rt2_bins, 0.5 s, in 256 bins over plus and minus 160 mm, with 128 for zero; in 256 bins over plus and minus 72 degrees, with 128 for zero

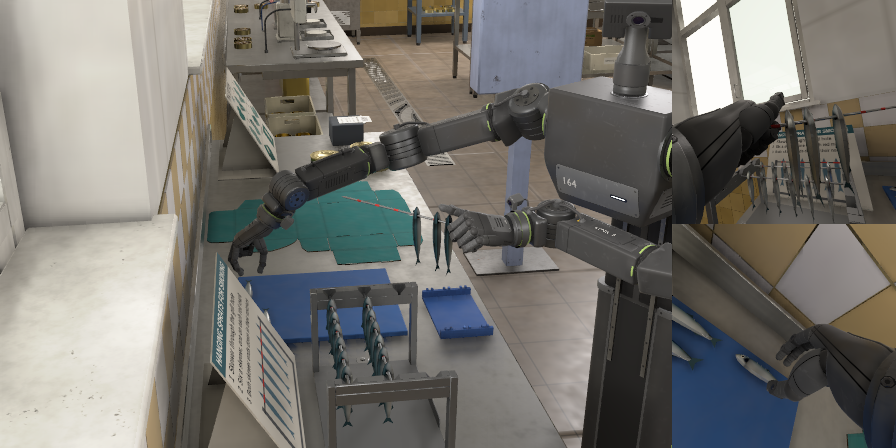R 607 -536 71, 0 3 -100, 85 -53 -2, 29, tips 13 18 104, 20 60 105, 5 60 105, -8 34 55, -18 33 50. L 508 -28 286, 60 -60 -54, -73 -13 -67, 0, tips 46 -84 66, 19 -39 47, 4 -37 45, -11 -35 39, -24 -36 41. Base. Camera 1448 952 890, -54 -75 -39, -80 59 -2

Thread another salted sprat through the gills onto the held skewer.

0 128 127 125 128 128 128 165 128 128 128 128 128 128 128 128 128 128 128 128 128 128 128 128 128 128 128 128 128 255 128 128 128 128 128 128 128 128 128 128 128 128 128 128 128 128 128 128
